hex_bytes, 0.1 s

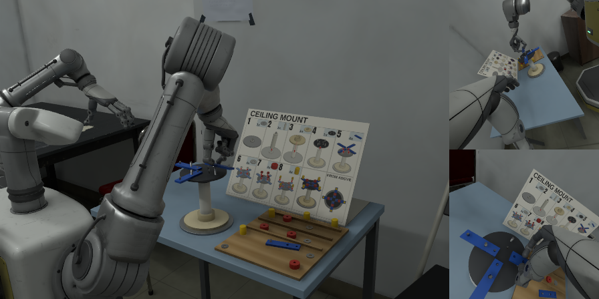R -44 420 1155, -17 98 -13, 65 21 73, 6, tips 17 35 122, 19 67 124, 7 49 68, -11 47 61. L -412 377 1430, 0 100 0, -93 0 38, 104, tips 6 35 118, 25 -136 118, 7 -137 118, -12 -138 114. Base. Camera 611, -1 31 95, 100 5 0

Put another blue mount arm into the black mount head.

7F7806814800800800FFF800800800800800800800800800800800800800800800800800800000800800800800800800800800800800800800800800800
